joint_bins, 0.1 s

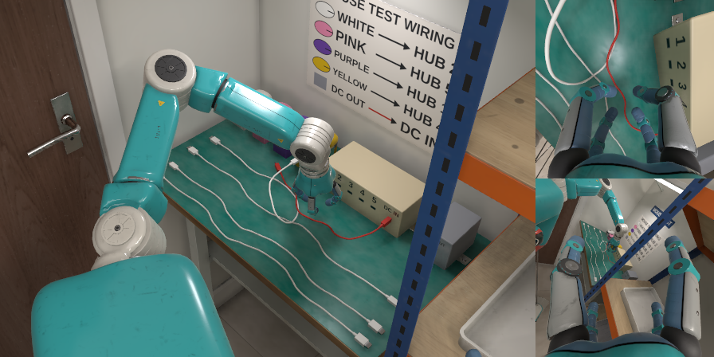R joints 41 64 16 128 126 -62 87, 338 -195 379, 20 97 -15, 97 -21 -9, 126, tips 0 -73 123, 72 0 123, 0 72 123, -72 0 123. L joints 111 86 -113 112 -91 68 97, 469 418 80, 19 18 -96, 60 76 26, 34, tips 0 24 123, 24 0 123, 0 -24 123, -23 0 123. Torso joints 331. Base. Camera 31 -413 1011, 26 68 -68, 93 -37 0

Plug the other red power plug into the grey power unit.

128 128 128 128 128 128 128 255 128 128 128 128 128 128 128 128 128 128 128 128 125 122 127 120 133 135 134 69 128 128 128 128 128 128 128 128 128 128 128 128 128 128 128 128
